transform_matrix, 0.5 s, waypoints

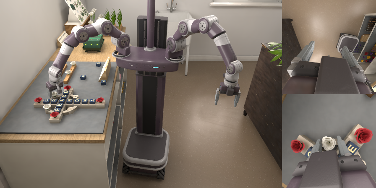R 349 -592 63, -24 -35 -90, -82 57 0, 53. L 398 502 160, 0 0 -100, 0 -100 0, 94. Base. Camera 1554 223 932, -82 -15 -55, -18 98 0
right matrix: -0.514 -0.823 -0.242 0.349 -0.743 0.568 -0.355 -0.592 0.429 -0.003 -0.903 0.063; gripper: 0.053
left matrix: 1.000 0.000 -0.002 0.398 0.000 -1.000 -0.001 0.502 -0.002 0.001 -1.000 0.160; gripper: 0.094
base: 0.000 0.000 0.000

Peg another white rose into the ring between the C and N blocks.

right matrix: -0.514 -0.824 -0.240 0.348 -0.743 0.567 -0.356 -0.593 0.429 -0.004 -0.903 0.081; gripper: 0.056
left matrix: 1.000 0.000 -0.001 0.398 0.000 -1.000 0.000 0.503 -0.001 0.000 -1.000 0.160
